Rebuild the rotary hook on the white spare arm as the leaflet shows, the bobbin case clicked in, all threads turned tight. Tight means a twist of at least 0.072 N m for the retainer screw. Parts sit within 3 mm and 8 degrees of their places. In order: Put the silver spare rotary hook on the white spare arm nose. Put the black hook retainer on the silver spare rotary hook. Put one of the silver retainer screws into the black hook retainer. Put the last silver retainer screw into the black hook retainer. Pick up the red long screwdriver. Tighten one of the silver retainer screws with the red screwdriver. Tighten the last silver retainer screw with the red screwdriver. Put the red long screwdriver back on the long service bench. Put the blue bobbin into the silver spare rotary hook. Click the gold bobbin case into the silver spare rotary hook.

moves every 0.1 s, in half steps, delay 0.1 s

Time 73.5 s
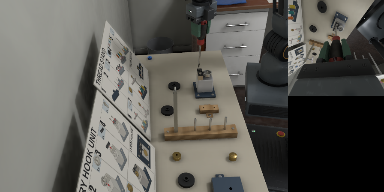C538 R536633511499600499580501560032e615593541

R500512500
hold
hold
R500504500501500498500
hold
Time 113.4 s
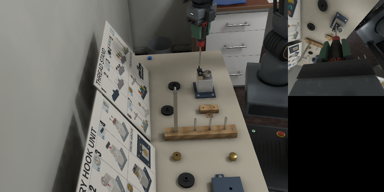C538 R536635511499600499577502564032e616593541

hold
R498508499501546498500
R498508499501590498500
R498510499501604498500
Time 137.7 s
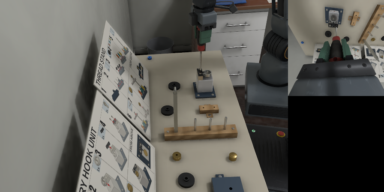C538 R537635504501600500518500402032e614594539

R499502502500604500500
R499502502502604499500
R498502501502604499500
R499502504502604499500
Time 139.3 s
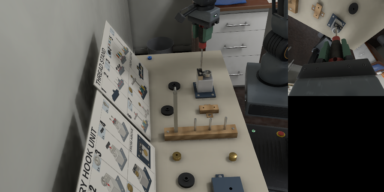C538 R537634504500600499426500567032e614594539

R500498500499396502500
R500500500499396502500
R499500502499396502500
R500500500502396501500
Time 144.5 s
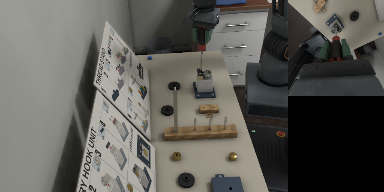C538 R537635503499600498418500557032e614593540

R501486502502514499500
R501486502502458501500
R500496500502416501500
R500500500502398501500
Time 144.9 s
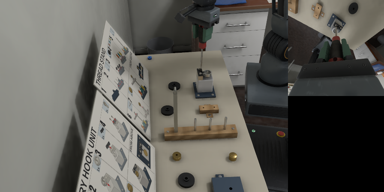C538 R537634504500600499426500567032e614594539

R500500500499396502500
R500498500499394502500
R500498500501394502500
R500500500502394501500
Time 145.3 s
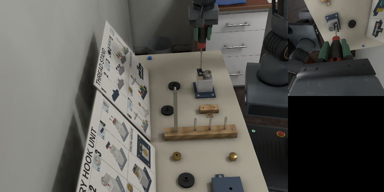C538 R537634504500600499400500496032e614594539

R500500500502396501500
R500500500500396500500
R500500500500396500500
R499500502501396502500
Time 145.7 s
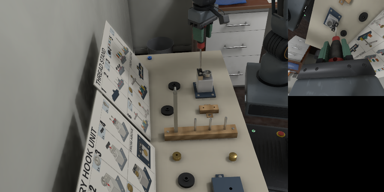C538 R537634504501600500434500425032e613594539

R499498502501394502500
R502498501500394500500
R500500500500394500500
R500500500501396502500
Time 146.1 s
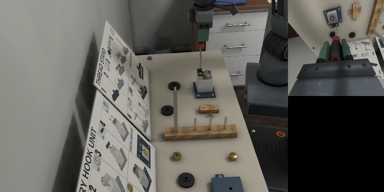C538 R537634504501600500507500400032e613594539

R500500500501396502500
R500498500502396501500
R500498500500396500500
R500500500499394502500
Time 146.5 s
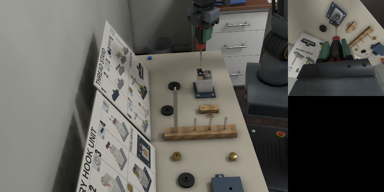C538 R537634504500600501576501435032e613594539

R500500500501394502500
R500500500501396502500
R500500500500396500500
R500498500500394500500
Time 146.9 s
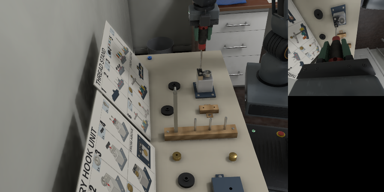C538 R537634504499600501600501509032e614594539

R500500500501402502500
R500508500501440502500
R500514500500480500500
R500512500
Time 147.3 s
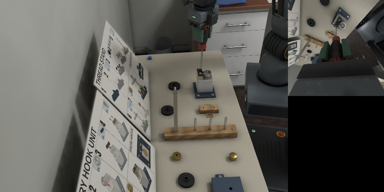C538 R537634504499600501573500568032e614594539

R501504502500500500500
hold
hold
R500504500501544498500
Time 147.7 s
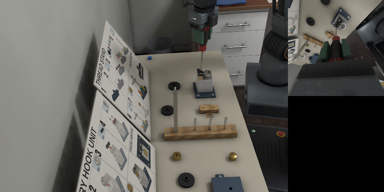C538 R537635504499600500572501569032e615593540

R500504500501588498500
R500504500501604498500
R499504502501606498500
R499504502501608498500
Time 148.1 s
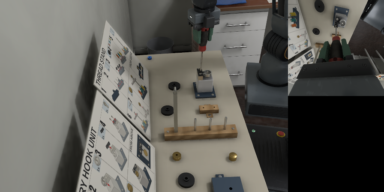C538 R537635504499600500597501525032e614593539

R498504501501606498500
R498504501501606498500
R499504502501608498500
R499504502501608498500
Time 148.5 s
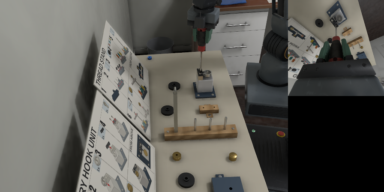C538 R537635504500600500586500448032e614594539

R499504502501606498500
R498504501501606498500
R499504502501608498500
R499504502501608498500
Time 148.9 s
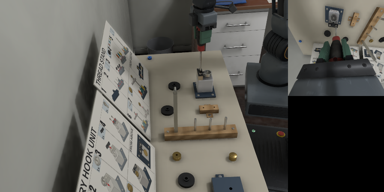C538 R537636504501600499523499403032e614594539

R499504502502608499500
R498504501502606499500
R499504502501606498500
R499504502501606498500
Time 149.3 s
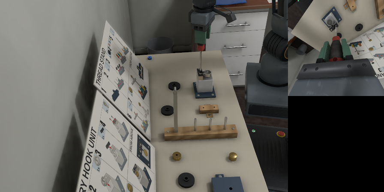C538 R537636504501600499446499416032e614594539

R499504502502608499500
R499504502503606497500
R499504504501608496500
R499504504501608498500
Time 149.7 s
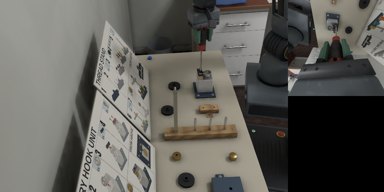C538 R537636503500600498402500480032e614594539

R499504502502606499500
R499504502503608497500
R499502502501600496500
R501496502501562498500
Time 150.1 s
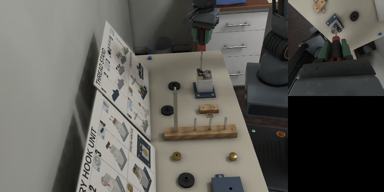C538 R537636504499600498417500556032e614594539

R501488502502516499500
R501488502502460501500
R500494500502418501500
R500498500502398501500
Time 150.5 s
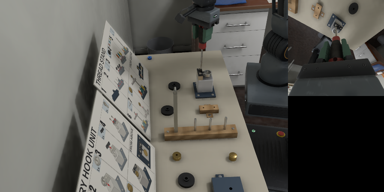C538 R537634504499600499426500567032e614594539

R500500500501394502500
R500500500499394502500
R500500500500396500500
R500500500502394501500
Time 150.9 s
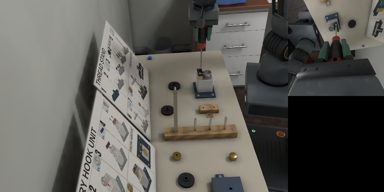C538 R537634504500600499400500495032e614594539

R500500500501394502500
R500498500499396502500
R499500502500396500500
R499500502502394501500
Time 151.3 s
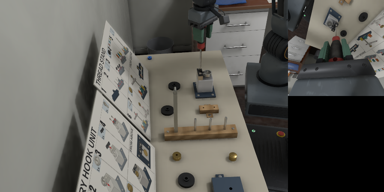C538 R537634504500600499433500426032e614594539

R500500500501394502500
R500498500501394502500
R500498500502396501500
R500500500502396501500
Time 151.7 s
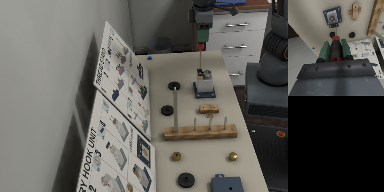C538 R537634504500600500507500400032e614594539

R500500500500394500500
R500498500499394502500
R500500500499396502500
R500500500501396502500
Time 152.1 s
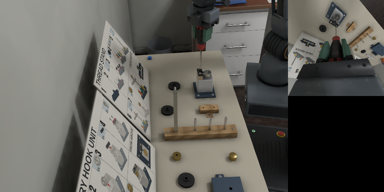C538 R537634504500600501576500435032e614594539

R500500500501394502500
R500500500502394501500
R500500500502396501500
R500498500500396500500
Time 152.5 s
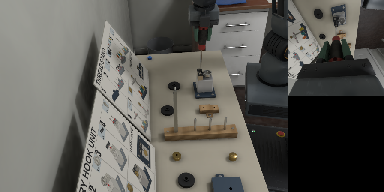C538 R537634504499600501600500510032e614594539

R502500501499404502500
R500508500499440502500
R500514500
R500510500
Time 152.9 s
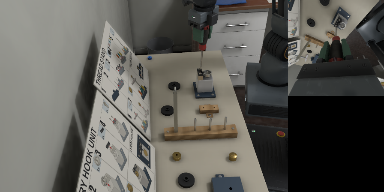C538 R537635504499600500573501568032e614594539

R499504502500500500500
R500504500
hold
R500504500502508499500
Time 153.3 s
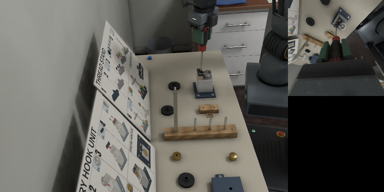C538 R537636504499600500572501569032e614593539

R499504502501544498500
R499504502501584498500
R499504502501604498500
R500504500501606498500
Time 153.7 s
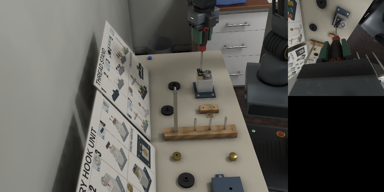C538 R537636504499600500590501543032e614594539

R499504502501608498500
R499504502501606498500
R499504502501608498500
R499504502501608498500
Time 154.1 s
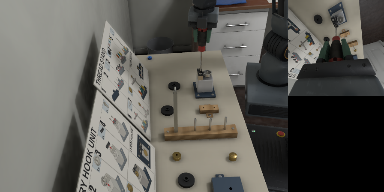C538 R537636504500600500594500466032e614594539

R499504502501608498500
R498504501501608498500
R498504501501606498500
R499504502501606498500
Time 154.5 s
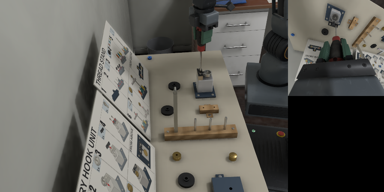C538 R537636504501600500541499409032e614594539

R499504502502608499500
R499504502502608499500
R499504502501608498500
R499504504501606498500
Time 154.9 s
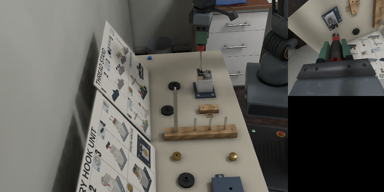C538 R537636504501600499463499407032e614594539

R499504502501606496500
R499504502503608497500
R499504502503606497500
R499504502501606498500
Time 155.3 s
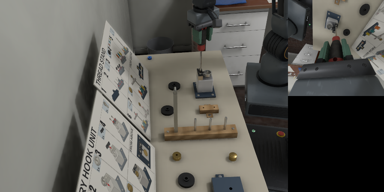C538 R537636504500600498408500462032e614594539

R499504502501608498500
R499504502501608496500
R499504502501606496500
R501502502501600498500
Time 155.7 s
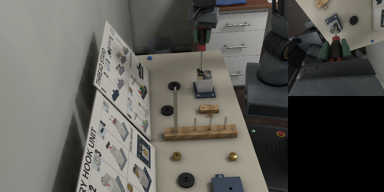C538 R537636504499600498408500539032e614594539

R501496502502562499500
R501488502502518499500
R501488502502460499500
R500494500502416501500
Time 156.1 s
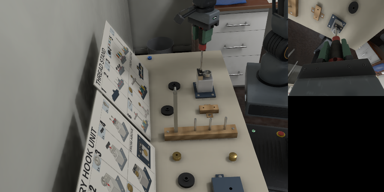C538 R537635504499600499435500576032e614594539

R498500499500400500500
R500500500499396502500
R500500500499396502500
R502498501501396502500
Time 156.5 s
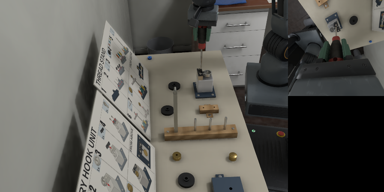C538 R537634504500600499401500515032e614594539

R500500500502394501500
R500500500502396501500
R500500500500396500500
R500498500499394502500
